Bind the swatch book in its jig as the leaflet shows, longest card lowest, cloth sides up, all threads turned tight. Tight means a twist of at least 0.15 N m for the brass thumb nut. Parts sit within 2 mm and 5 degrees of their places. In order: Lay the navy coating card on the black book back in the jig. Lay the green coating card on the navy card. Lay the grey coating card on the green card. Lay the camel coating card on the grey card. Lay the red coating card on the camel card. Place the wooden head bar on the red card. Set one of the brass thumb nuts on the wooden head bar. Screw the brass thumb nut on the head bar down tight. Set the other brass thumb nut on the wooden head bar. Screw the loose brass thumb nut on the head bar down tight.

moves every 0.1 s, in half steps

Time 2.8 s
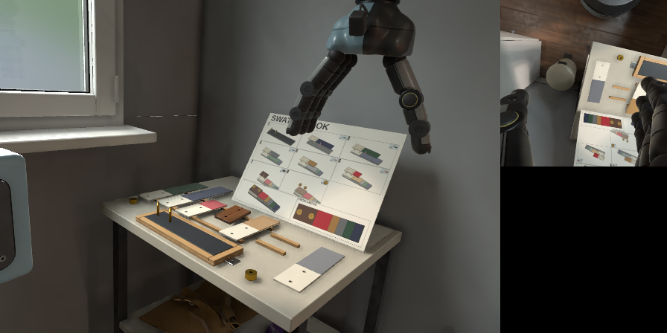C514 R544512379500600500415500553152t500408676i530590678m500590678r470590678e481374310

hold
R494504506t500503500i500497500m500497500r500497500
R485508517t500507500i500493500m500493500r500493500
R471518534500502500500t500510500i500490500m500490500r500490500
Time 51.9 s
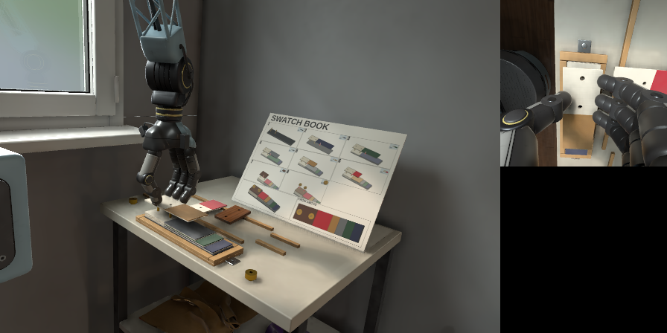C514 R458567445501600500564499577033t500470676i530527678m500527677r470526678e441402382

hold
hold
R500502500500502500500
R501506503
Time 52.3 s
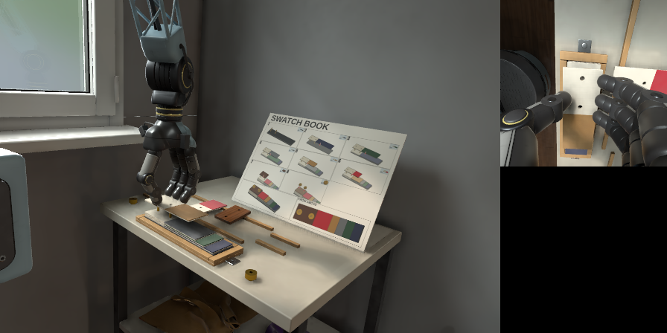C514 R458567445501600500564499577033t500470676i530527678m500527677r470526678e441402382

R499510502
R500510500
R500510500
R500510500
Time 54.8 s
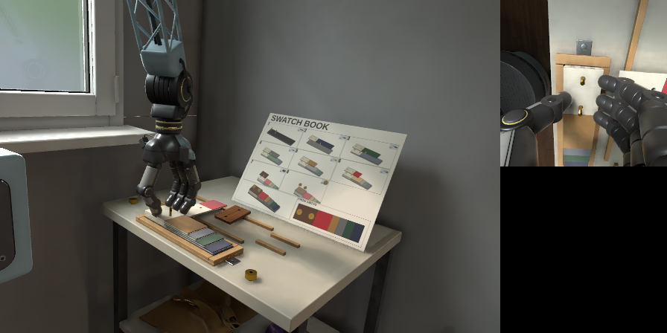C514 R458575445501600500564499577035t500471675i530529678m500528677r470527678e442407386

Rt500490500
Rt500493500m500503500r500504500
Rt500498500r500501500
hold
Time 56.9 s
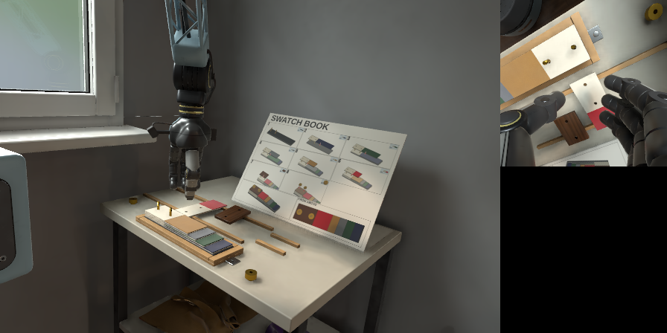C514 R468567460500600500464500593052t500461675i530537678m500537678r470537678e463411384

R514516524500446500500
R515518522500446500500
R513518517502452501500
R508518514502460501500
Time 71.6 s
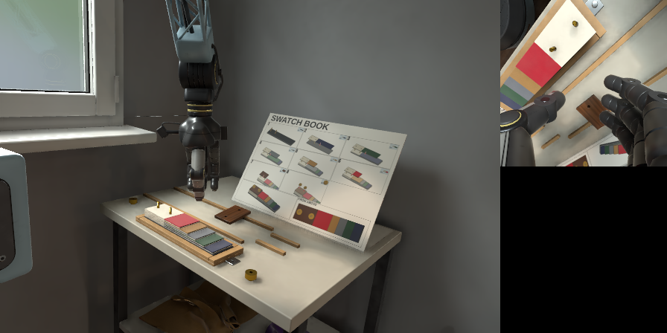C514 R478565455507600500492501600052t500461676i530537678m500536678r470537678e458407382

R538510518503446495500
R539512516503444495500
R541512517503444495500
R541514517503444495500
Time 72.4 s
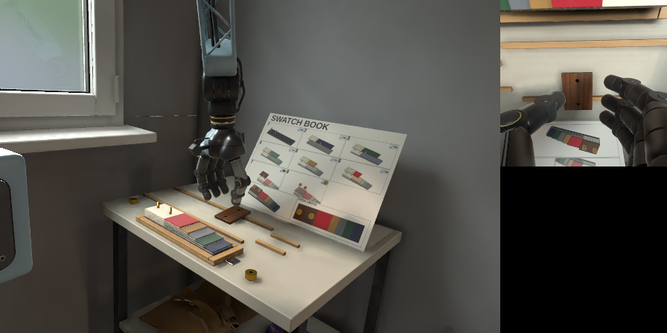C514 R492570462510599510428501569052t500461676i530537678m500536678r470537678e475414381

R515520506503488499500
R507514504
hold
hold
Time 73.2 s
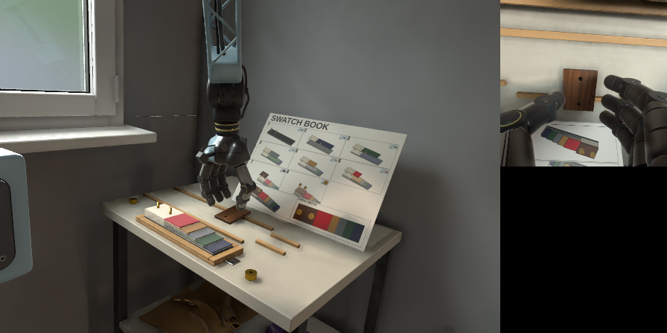C514 R495574462510599511424500565052t500461676i530537678m500536678r470537678e477416382

R503512499
R505510496500502500500
R503508495
R502508497498502499500
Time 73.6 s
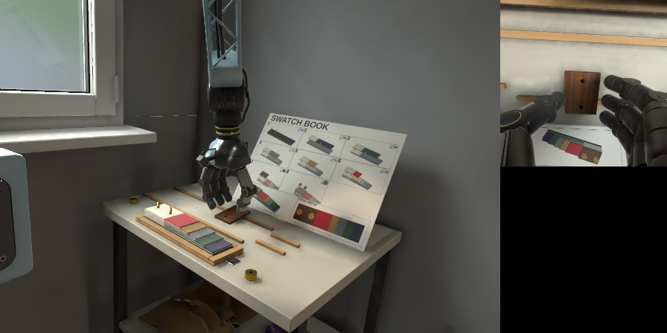C514 R495576462510599510425501566052t500461676i530537678m500536678r470537678e477418383

R502510501
R502510501
R502510501
R501508498
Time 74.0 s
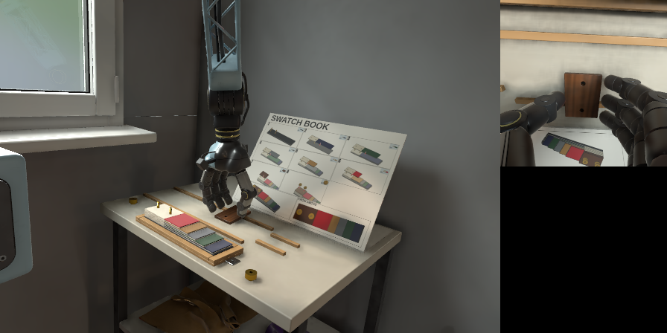C514 R496578462511599509425502567052t500461676i530537678m500536678r470537678e477419384

R500508500
R500506500
R502504501
hold
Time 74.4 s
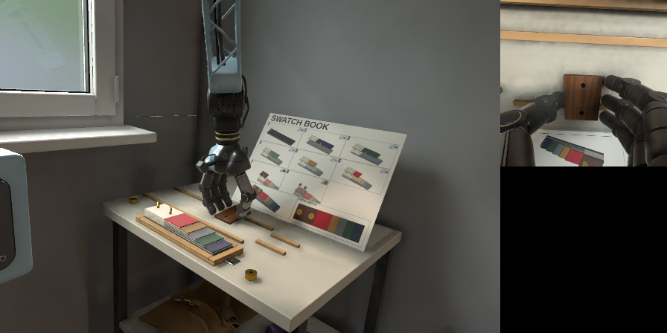C514 R496579462511599509425502566052t500461676i530537678m500536678r470537678e477420385

hold
hold
Rt500503500i500497500m500497500r500497500
R500498500t500505500i500495500m500496500r500495500
Rm500496500
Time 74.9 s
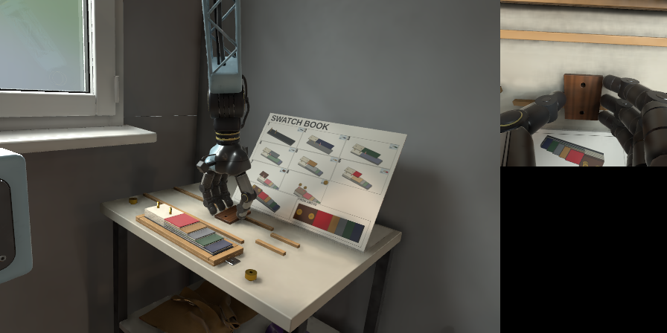C514 R496579462511599509425502566047t500464676i530534678m500534678r470534678e477420385

Rt500505500i500495500m500496500r500495500
Rt500505500i500495500m500496500r500495500
Rt500505500i500495500m500496500r500495500
Rt500505500i500495500m500496500r500499500
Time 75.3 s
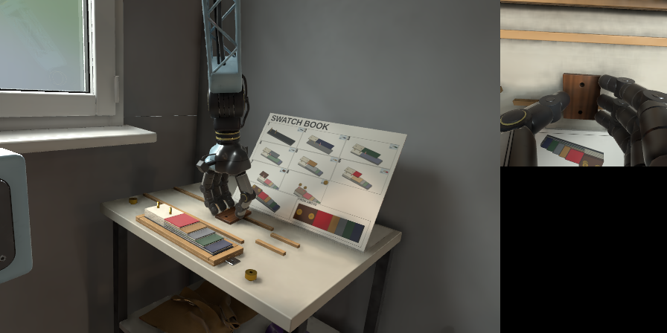C514 R496579462511599509425502566038t500469676i530529678m500529678r470529678e477420385

Rt500505500i500495500m500496500r500501500
Rt500504500i500495500m500496500
Rt500499500i500495500m500496500
Rt500499500i500495500m500496500
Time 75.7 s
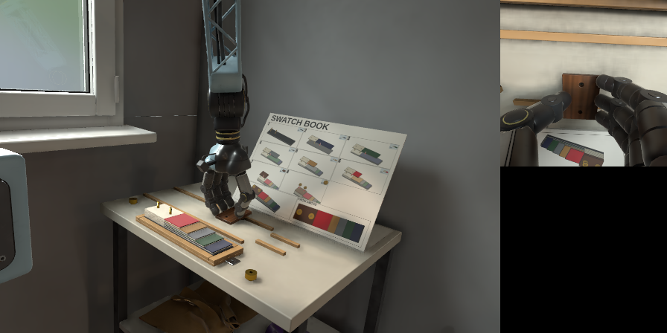C514 R496579462510599509425501567033t500470676i530526678m500526678r470530678e477420384

Rt500504499i500498500m500499500r500498500
Rt500512497i500495499m500497499r500494499
Rt500520494i500492497m500493498r500491498
Rt500521492i500490496m500491497r500491497
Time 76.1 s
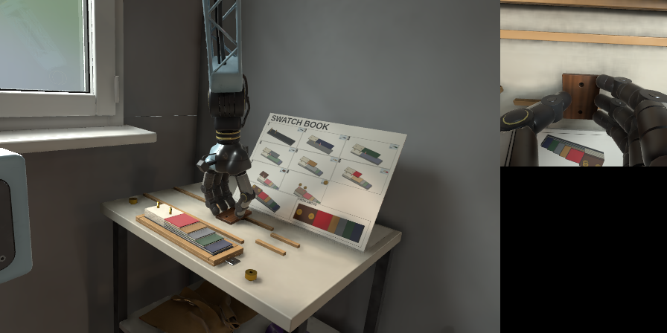C514 R496579462510599509425501567033t500470676i530526678m500526678r470527677e477420384

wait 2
R497486501r500493498
R496470500500504500500t500520493
R488458497500518500500
R480460491499534502500
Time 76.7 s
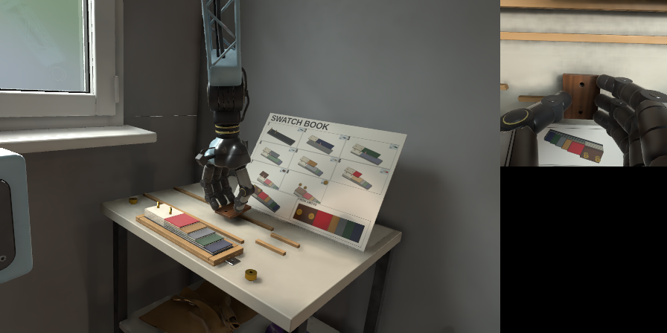C514 R495574462511599509428501570033t500471676i530527678m500527678r470527677e475417383

R465464489498548503500
R456470484497556505500
R450474482497558505500
R447480480497560505500
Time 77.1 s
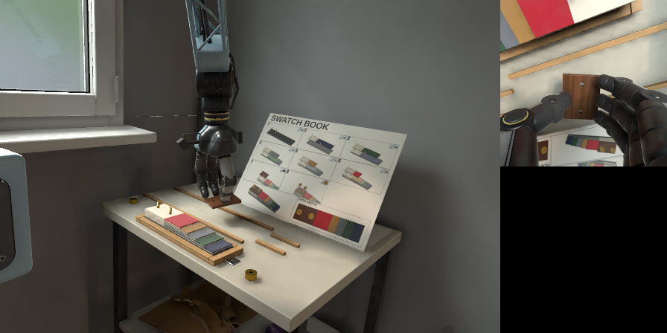C514 R487568459510599504458500591033t500471676i530527678m500527678r470527677e466411383

R445482479497560505500
R445484479497560505500
R447484480499558506500
R445484479500558507500
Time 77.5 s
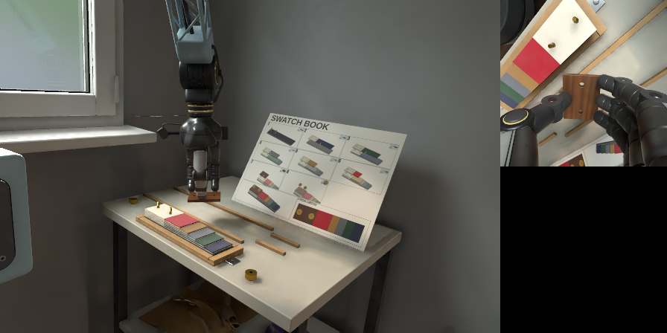C514 R476564455507600500498500600033t500471676i530527678m500527678r470527677e455406383

R448486479500558507500
R445488479501558505500
R445492479501558505500
R444496477501558505500
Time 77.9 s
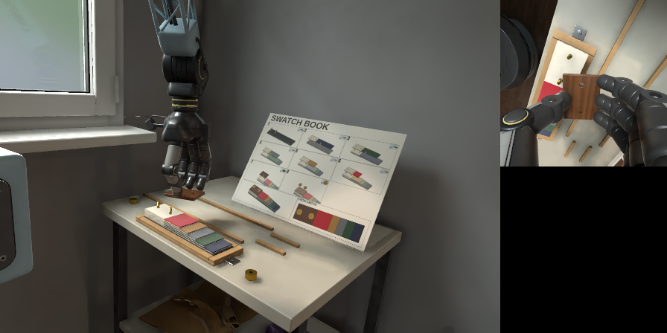C514 R465562450503600499538500592033t500471676i530527678m500527678r470527677e447402381

R454502480502552504500
R461508484501542503500
R474518489501528503500
R485524494501514503500
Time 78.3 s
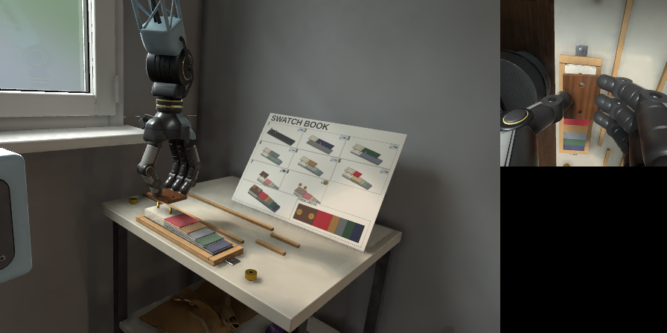C514 R456564447500600500564500576033t500471676i530527678m500527678r470527677e441401381

R497518498
R498506499500502500500
hold
R500500500
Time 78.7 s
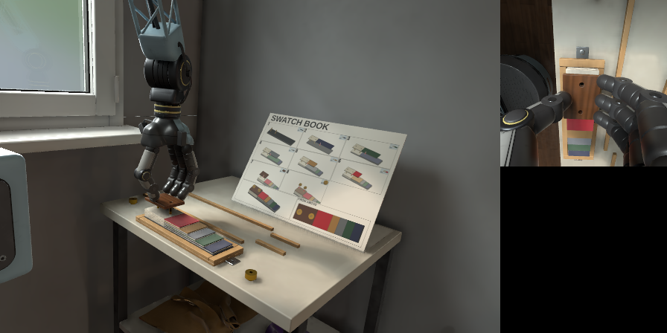C514 R456566447500600500567500575033t500471676i530527678m500527678r470527677e440402382

R502500501
hold
hold
R500502500499500502500
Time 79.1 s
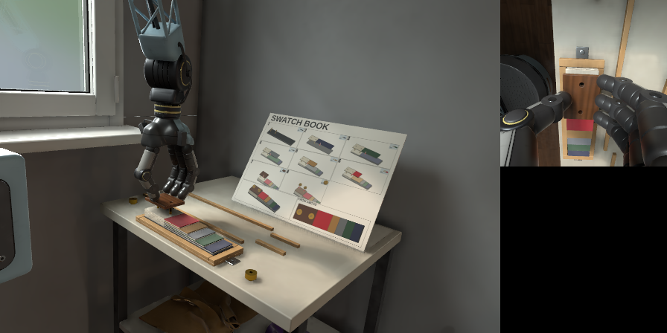C514 R456566447500600500566500575033t500471676i530527678m500527678r470527677e441402382

R500506500
R500508500499500502500
R498510499
R498510499
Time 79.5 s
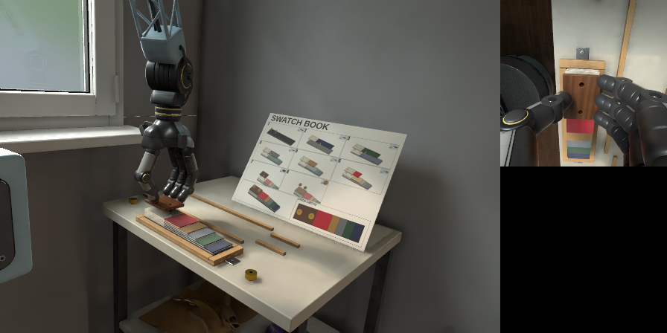C514 R456568447499600499566501575033t500471676i530527678m500527678r470527677e441403383

R500512500
R500512500
R500512500
R500510500
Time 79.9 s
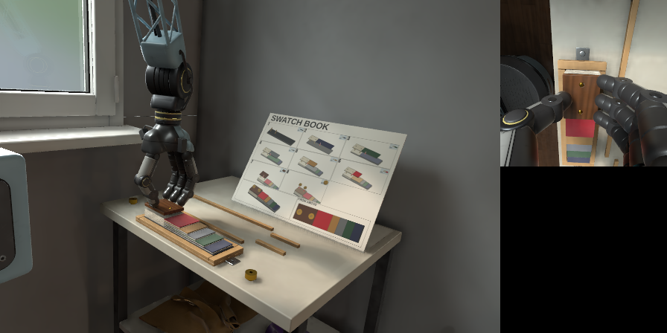C514 R456570447499600499566501575033t500471676i530527678m500527678r470527677e442405384

R500500500
hold
hold
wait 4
R500500496
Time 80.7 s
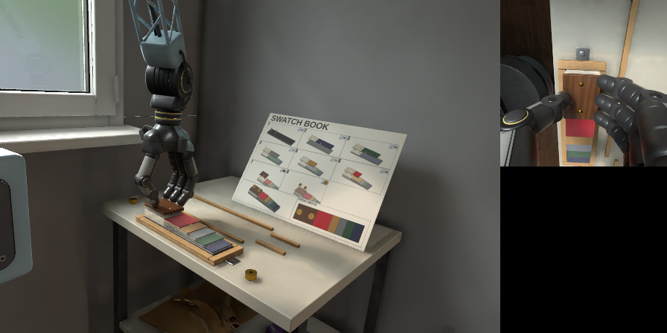C514 R456570447499600500566501575033t500471676i530527678m500527678r470527677e442405384

R499500490
R498500487
R498498487
R499500486
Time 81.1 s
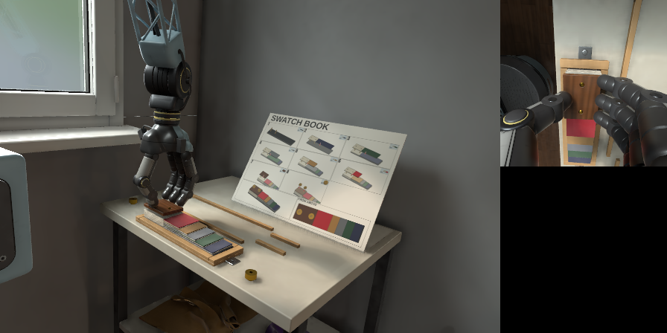C514 R455570446499600500566501575033t500471676i530527678m500527678r470528678e442404383

R502500501
R502502504
hold
hold
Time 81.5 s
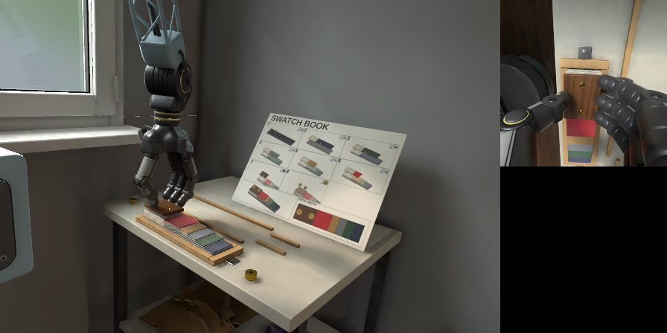C514 R456570446499600500566501575033t500472676i530528678m500528678r470528678e442404384

hold
hold
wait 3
R501500503
hold
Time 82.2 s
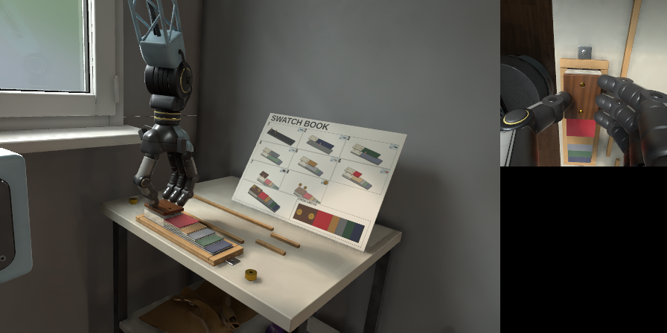C514 R456570446499600500566501575033t500472676i530528678m500528678r470528678e442404384

R500500500
R499502497
R501502498
R503504499
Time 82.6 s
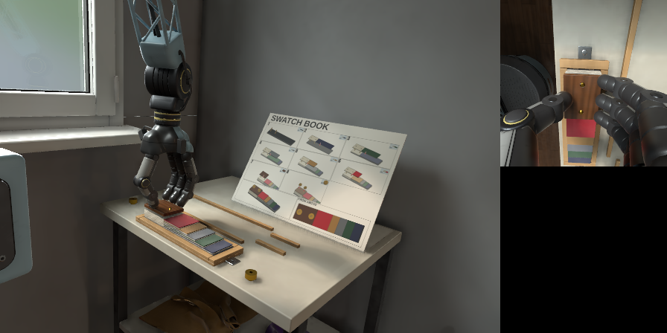C514 R456570446499600499566501575033t500472676i530528678m500528678r470528678e442405384

R502506501
R500508500
R498510499
R498510499
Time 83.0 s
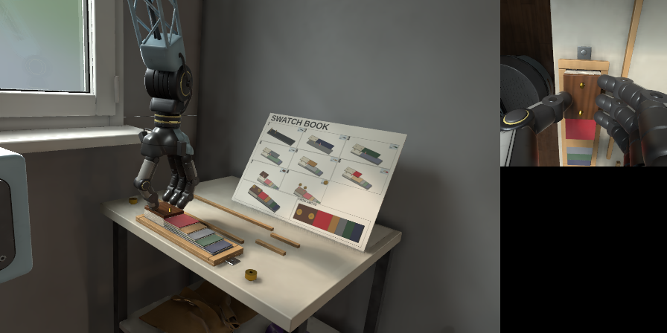C514 R456571446499600500566501575033t500472676i530528678m500528678r470528678e442406385

R500500500
hold
hold
R501500498
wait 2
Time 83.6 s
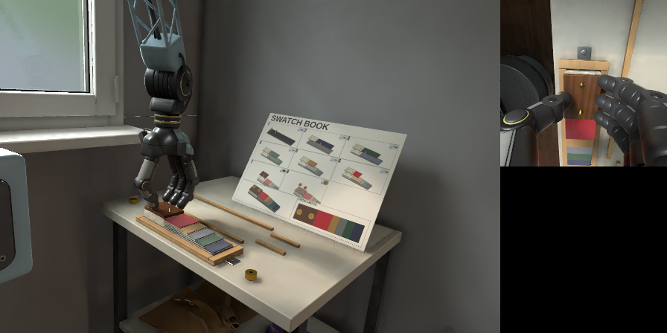C514 R456571446499600500566501575033t500472676i530528678m500528678r470528678e442405385

Ri500488497
Rt500514495i500491498m500492498r500495499
Rt500502498i500500499m500501499r500502500
Rt500492500i500507500m500507500r500507500
Rt500489500i500509500m500509500r500509500
Rt500488501i500509500
Rt500493501i500505500r500504500
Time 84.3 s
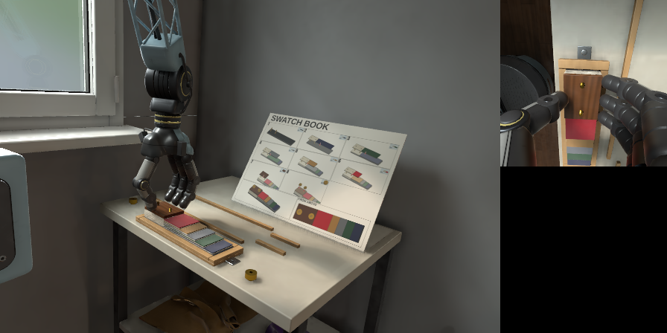C514 R456572446499600500566501575045t500466675i530534678m500534678r470534678e442406385

Rt500497500
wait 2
Rt500499501i500502501m500502501r500502501
Rt500488504i500519503m500512503r500521504
Rt500469505i500552499m500531504r500544501
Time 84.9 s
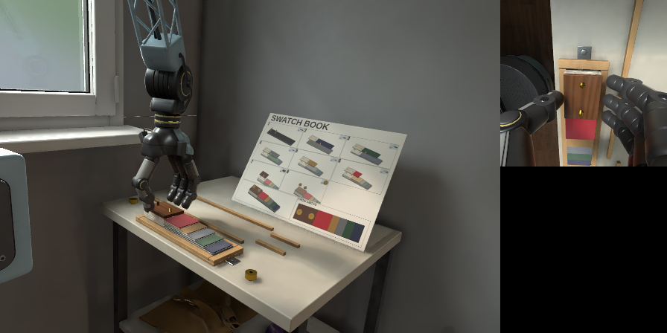C514 R456572446499600499566501575063t500456678i530546681m500543680r470547681e442406385

Rt500457502i500571487m500543501r500575485
Rt500455497i500562481m500542497r500568477
Rt500470495i500536484r500540482
Ri500521486m500513497r500517488
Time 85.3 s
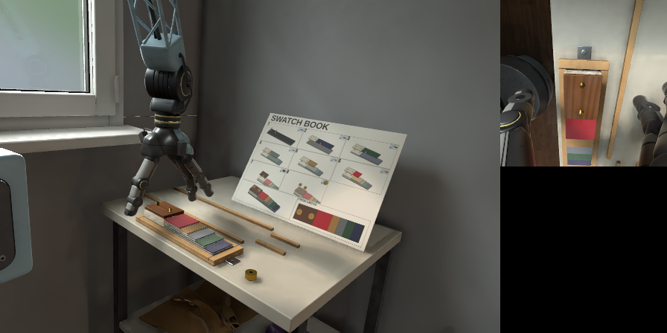C514 R456572446499600500566501575152t500411678i530615664m500588679r470618663e442406385

Rt500494497i500512491r500508493
hold
R500494500t500501499m500498500
R500484500t500505500m500494500
